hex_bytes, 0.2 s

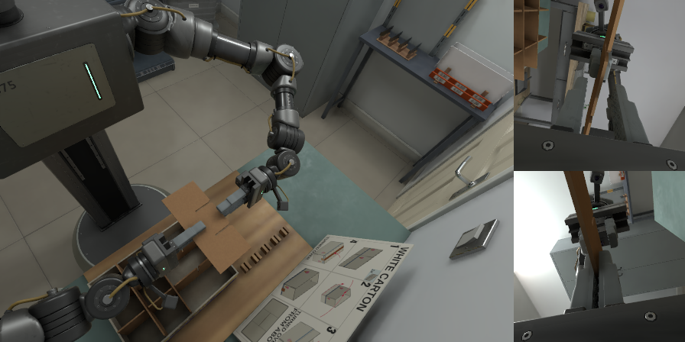R -35 602 222, 73 1 68, -1 100 -1, 2. L 13 602 268, -73 1 -68, -1 -100 -1, 26. Base. Camera 852, 13 83 54, 99 -16 0

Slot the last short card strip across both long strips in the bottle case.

7FE85379666A806805F697FD8045B99CE7FE7EE656800800800
